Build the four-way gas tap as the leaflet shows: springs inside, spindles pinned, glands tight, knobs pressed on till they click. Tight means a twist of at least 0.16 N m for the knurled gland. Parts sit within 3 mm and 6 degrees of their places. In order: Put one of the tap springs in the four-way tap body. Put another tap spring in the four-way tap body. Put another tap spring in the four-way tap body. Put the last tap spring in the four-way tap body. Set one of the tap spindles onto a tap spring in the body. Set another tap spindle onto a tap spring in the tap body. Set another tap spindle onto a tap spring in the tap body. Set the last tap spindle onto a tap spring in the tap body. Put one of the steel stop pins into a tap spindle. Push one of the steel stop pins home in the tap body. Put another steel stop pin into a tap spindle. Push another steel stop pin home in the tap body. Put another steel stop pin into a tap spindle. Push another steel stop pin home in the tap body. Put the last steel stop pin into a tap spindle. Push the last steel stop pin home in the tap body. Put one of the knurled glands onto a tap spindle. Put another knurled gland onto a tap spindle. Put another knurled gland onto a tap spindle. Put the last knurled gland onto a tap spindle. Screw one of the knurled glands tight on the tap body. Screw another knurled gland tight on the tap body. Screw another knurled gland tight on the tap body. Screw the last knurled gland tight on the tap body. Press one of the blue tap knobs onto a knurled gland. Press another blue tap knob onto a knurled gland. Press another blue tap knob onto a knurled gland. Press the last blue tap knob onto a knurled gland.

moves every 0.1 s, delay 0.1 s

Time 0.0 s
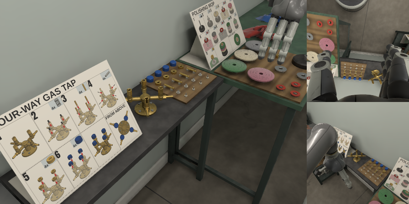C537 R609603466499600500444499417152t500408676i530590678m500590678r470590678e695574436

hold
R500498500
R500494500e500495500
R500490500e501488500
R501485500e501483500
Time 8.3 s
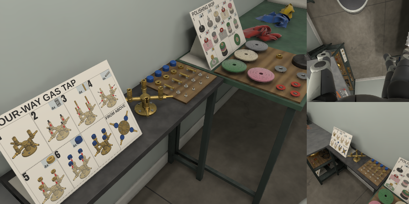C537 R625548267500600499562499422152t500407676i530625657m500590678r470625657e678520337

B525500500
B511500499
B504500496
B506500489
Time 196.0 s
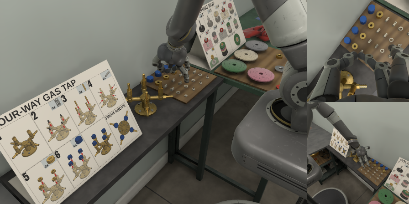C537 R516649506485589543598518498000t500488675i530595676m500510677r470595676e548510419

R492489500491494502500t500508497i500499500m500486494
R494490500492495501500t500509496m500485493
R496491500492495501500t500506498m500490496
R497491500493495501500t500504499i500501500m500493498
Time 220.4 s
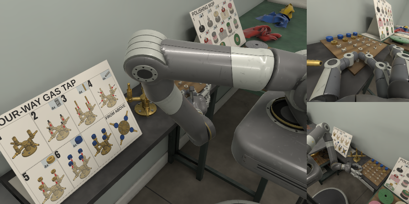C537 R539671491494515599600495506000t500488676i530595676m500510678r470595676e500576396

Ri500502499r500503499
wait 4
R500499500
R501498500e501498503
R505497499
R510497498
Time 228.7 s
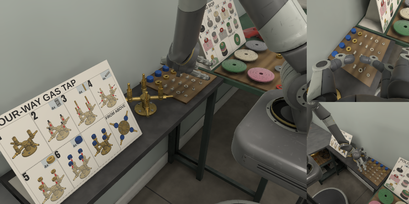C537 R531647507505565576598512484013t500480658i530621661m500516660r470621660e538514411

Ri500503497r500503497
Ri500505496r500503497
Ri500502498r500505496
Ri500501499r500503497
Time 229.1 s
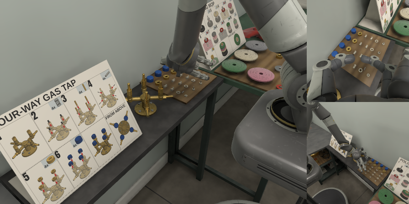C537 R531647507505565576598512484014t500480658i530624657m500518660r470620661e538514411

hold
Rr500505496
R499501500r500505496
R499502501498500501500
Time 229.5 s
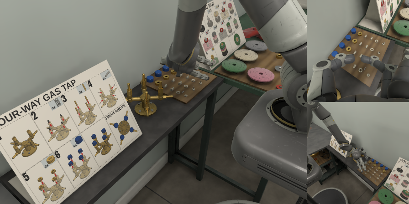C537 R531647507505565576598512484014t500480658i530624657m500518660r470622660e538514411

R498504501496500502500
R498505502495500503500
R497506502493500503500e505499504
R497507502491500503500
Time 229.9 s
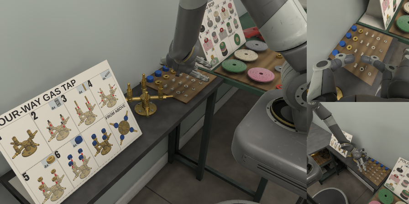C537 R530649507502571570597514482014t500480658i530624657m500518660r470625657e540513413

R497507501490500504500e506498506
R497507501488500505500
R498507500487500505500e508498509
R500506499487500504500
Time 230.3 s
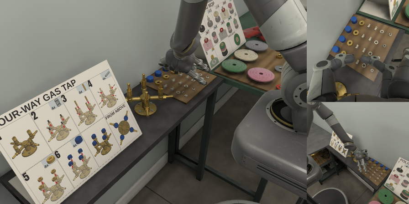C537 R528653507497582557596518479014t500480658i530624657m500518660r470625657e543513416

R501503499487500504500
R502501498486500504500
R503500497487500504500e509497509
R504499496488501503500e510497510
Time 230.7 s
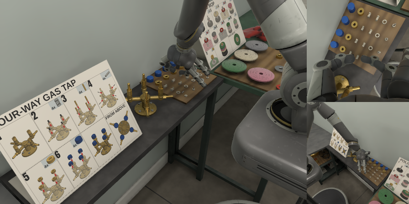C537 R529654506493591540595519475014t500480658i530624657m500518660r470625657e546512420

R506497497489501502500
R507496497490500502500
R506496497491500502500
R505497497492501501500
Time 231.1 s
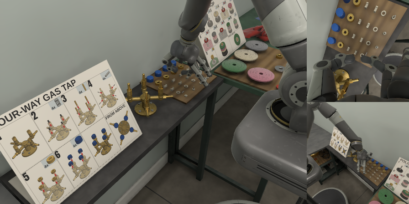C537 R532653504490596526594518471014t500480658i530624657m500518660r470625657e549511423

R504497498494500500500
R503498498496500500500
hold
hold
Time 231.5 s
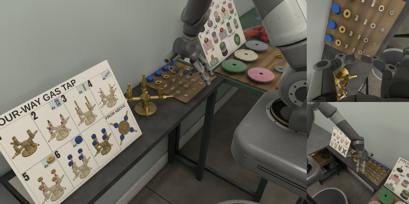C537 R533652503490597520594516470014t500480658i530624657m500518660r470625657e550511423

R500500500
hold
hold
R501503500499502500500
R501507500497505499500
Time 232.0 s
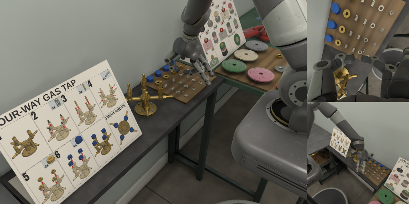C537 R533652503490598519594516468014t500480658i530624657m500518660r470625657e549511424

R502511500495509499500
R503513499494511499500
R504514498494512498500
R504515498494512498500
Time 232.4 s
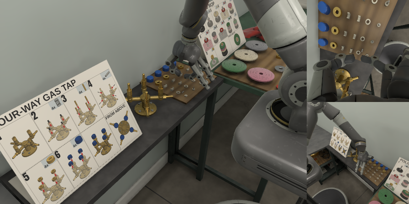C537 R535658502495599512587510453014t500480658i530624657m500518660r470625657e543517427

R504515499494511498500
R504515500494511498500
R504516499494511499500
R503517499495510499500
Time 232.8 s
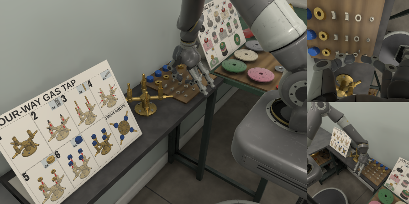C537 R536665501499600503578503437014t500480658i530624657m500518660r470625657e538524431

R501516500497507499500
R500516499498503500500
R500512500499502500500
R501508501499502500500
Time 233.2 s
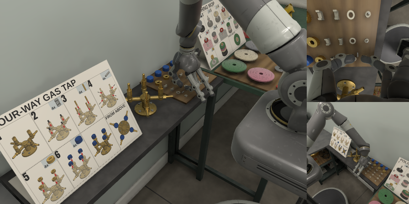C537 R537672501500600499573500431014t500480658i530624657m500518660r470625657e535529435

R500504500
hold
hold
R500500500
hold
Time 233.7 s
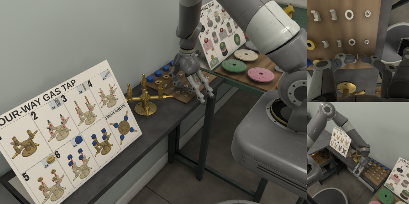C537 R537673501500600499572499431014t500480658i530624657m500518660r470625657e535530436

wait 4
R500502500
R500504500
R500505501
R501504501
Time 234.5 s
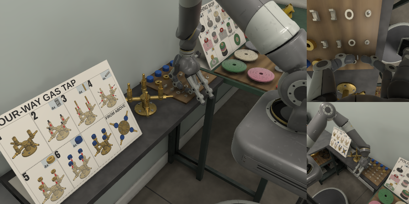C537 R537674501500600499572499431014t500480658i530624657m500518660r470625657e535531437

R501502500
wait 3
R500500500
R500501500
hold
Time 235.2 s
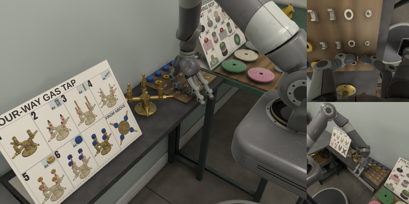C537 R537675501500600499572499431014t500480658i530624657m500518660r470625657e535531437

R500501500
R500501500
R500501500
R500501500
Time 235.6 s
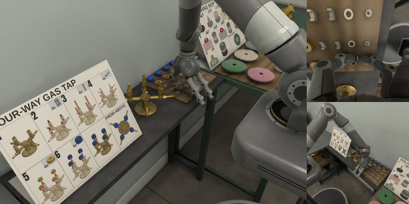C537 R537676501500600499572499431014t500480658i530624657m500518660r470625657e535531437

R500501500
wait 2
Rt500505500m500495500
R500501500
hold
Rt500504500m500495500
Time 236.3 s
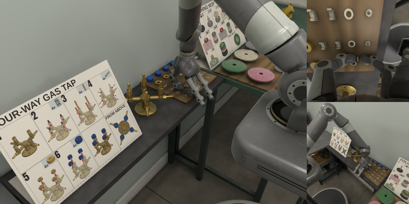C537 R537676502500600499572500431007t500484658i530624657m500514660r470625657e535532437

Rt500504500m500495500
Rm500495500
Rt500504500m500496500
Rt500504500m500497500
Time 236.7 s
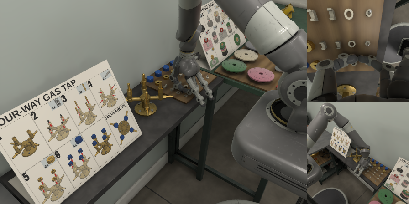C537 R537676502500600499572500431000t500487658i530624657m500509660r470625657e535532437

Rt500501500m500499500
Rt500501499i500498502m500496498r500499501
Rt500502498i500493506m500494497r500494505
Rr500493506
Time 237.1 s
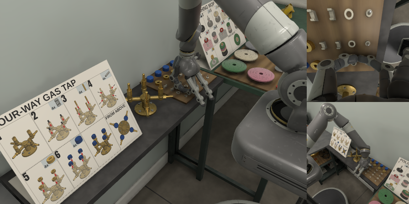C537 R537676502500600499572500431000t500488658i530624658m500508660r470624657e535532437

Ri500492506r500492506
Ri500492506r500492506
Ri500492506r500492506
Ri500492505r500492505
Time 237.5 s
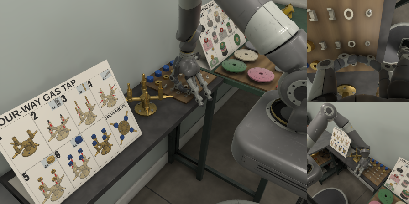C537 R537676501500600499572500431000t500488658i530614665m500507660r470615665e535532438

Ri500492505r500492505
Ri500492505r500493504
Ri500492504r500493504
hold
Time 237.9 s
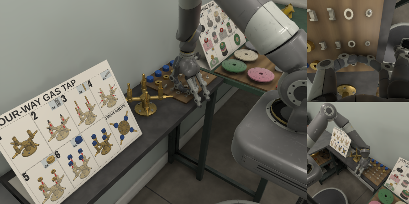C537 R537676501500600499572500431000t500488658i530605671m500507660r470606671e535532438

R500499500r500495502
R500495500
R500492500
R500491500
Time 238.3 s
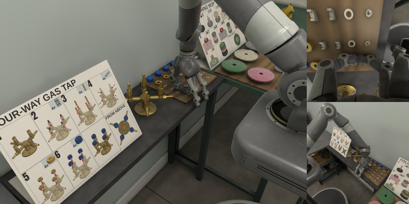C537 R537674502500600499572500431000t500488658i530600673m500507660r470600673e535530437

R500491500
R500491500
R500493500
R500496500
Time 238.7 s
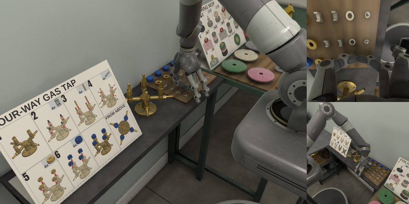C537 R537670501500600499572500431000t500488658i530600673m500507660r470600673e536528435

hold
hold
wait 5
R500502500
R500504500
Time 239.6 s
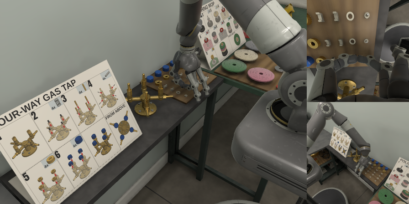C537 R537670501500600499572499431000t500488658i530600673m500507660r470600673e536528435

R500505500
R500506500
R500507500
R500507500
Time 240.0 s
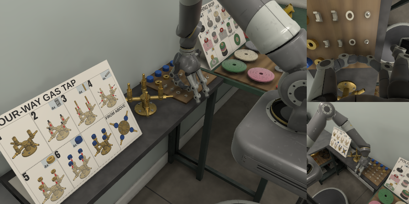C537 R537673501500600499572499431000t500488658i530600673m500507660r470600673e535530436

R500506500
R500505500
R500504500
R500503500t500502499m500497498
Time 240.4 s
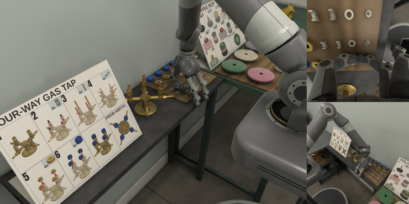C537 R537675501500600499572499431000t500488658i530600673m500507660r470600673e534531437

Rt500501500m500499500
Rt500499500m500501500
Rt500497500m500502500
Rt500496500m500504500
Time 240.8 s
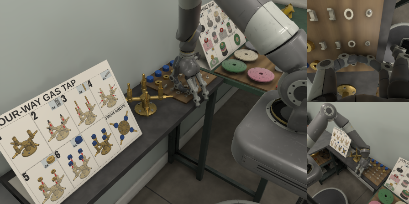C537 R537676501500600499572499431000t500488658i530600673m500507660r470600673e534532437

Rt500497500i500506497m500505500r500506497
hold
hold
Rt500496500i500504498m500504500r500504498
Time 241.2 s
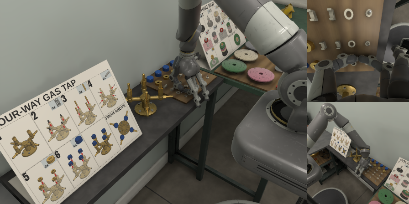C537 R537676501500600499572499431004t500485658i530605671m500512660r470604671e534532437

Ri500511493m500504500r500511493
Ri500513491r500513491
Ri500514490r500513491
Ri500510492r500510492
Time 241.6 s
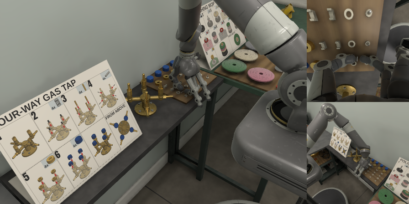C537 R537676502500600499572499431011t500481658i530615664m500516660r470615664e534532437

Ri500507495r500507495
hold
Ri500502498r500502498
hold
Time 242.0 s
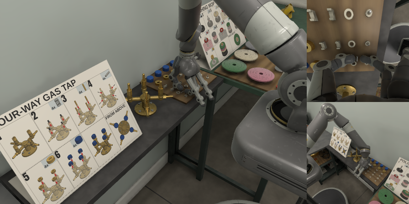C537 R537676502500600499572499431012t500481657i530624657m500516660r470624658e534532437

Rr500501499
hold
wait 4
R501499501
hold
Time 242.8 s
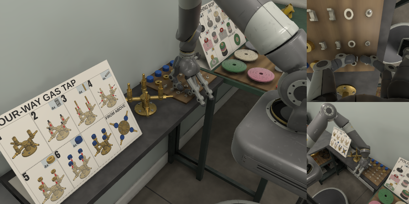C537 R537676502500600499572499431012t500481657i530624657m500516660r470625657e534532437

hold
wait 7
R499501500
R499502500
R500502500
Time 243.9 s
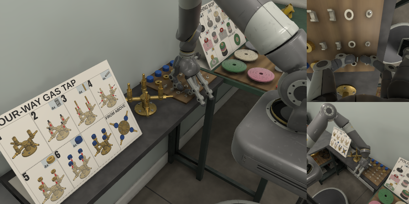C537 R537676502500600499572500431012t500481657i530624657m500516659r470625657e534532438

Rt500500501
hold
Rm500501501
hold
Rt500500501
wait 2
Rt500505500m500496500
R500501499500500499500
Rm500495500
Rt500504500m500495500
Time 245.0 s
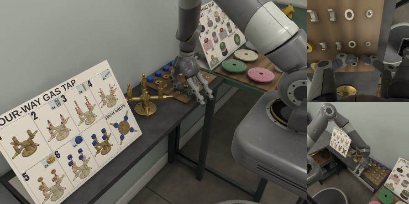C537 R537676502500600499572499431006t500485658i530624657m500514660r470625657e534532437

R501501500t500503500m500495500
Rt500503500m500495500
Rt500504500
hold
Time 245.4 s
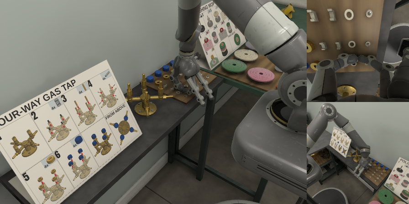C537 R537676502500600499572499431000t500487658i530624657m500509660r470625657e534532437

Rt500500499i500499501m500498499r500499501
Rt500502498i500495504m500494497r500494505
Ri500493506r500493506
Ri500492506r500493506
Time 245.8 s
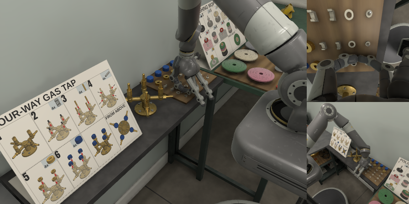C537 R537676502500600499572499431000t500488657i530622659m500508659r470622659e534532437

Ri500492506r500492506
Ri500492506r500492506
Ri500492505r500492506
R500500500i500492505m500496498r500492505
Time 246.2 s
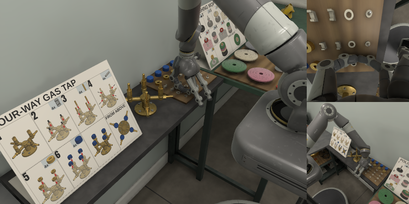C537 R537676502500600499572499431000t500488657i530613666m500507659r470613666e534532437

R500497500i500492505r500493504
R500494500
R500491500i500494503r500495503
R500492500i500495503r500495503
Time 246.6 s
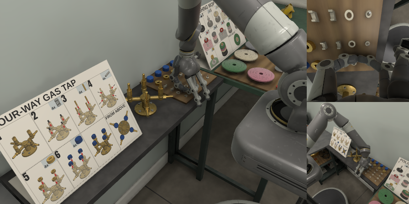C537 R537674502500600499572499431000t500488657i530604671m500507660r470605671e534531436

hold
hold
hold
hold
hold
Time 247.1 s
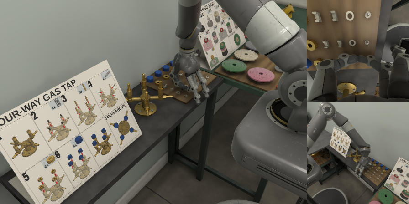C537 R537673502500600499572499431000t500488657i530600674m500507660r470601674e535530436

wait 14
R500495499500501501500
R499489497499503502500
R499483495499506502500
R497480493498508503500
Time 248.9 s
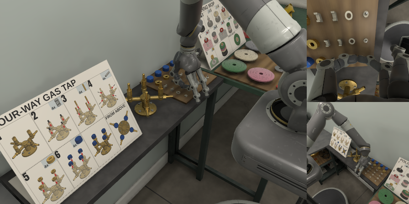C537 R537668501498600498569500427000t500488657i530600674m500507660r470601674e536527434

R494482490498510504500
R492486487498512504500
R489488484497513504500
R487490482497513504500
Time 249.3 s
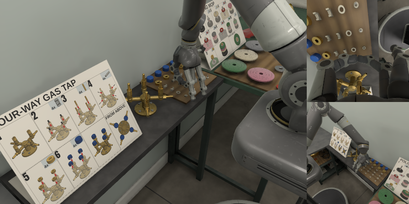C537 R533661495491600496554501416000t500488657i530600674m500507660r470601674e540521429

R488491482497513505500
R488491481497513505500
R488490482498514505500
R487491482498514505500
